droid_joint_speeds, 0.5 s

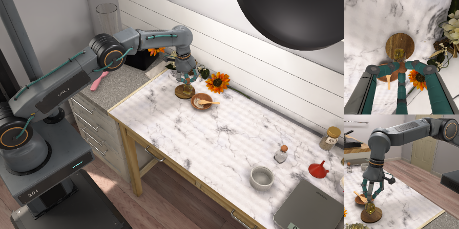R joints -83 65 42 -19 73 -28, 141 726 95, 0 19 -98, 0 98 19, 16, tips 0 -14 145, 14 8 146, -14 9 146. Torso joints 506. Camera 872 -20 1002, -50 45 -74, 67 74 0

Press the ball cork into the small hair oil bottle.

[0.00, 0.02, 0.02, 0.02, -0.05, 0.02, 0.80, 0.000, 0.000, 0.000, 0.000, 0.000, 0.000, 0.000, 0.000, 0.000, 0.000]
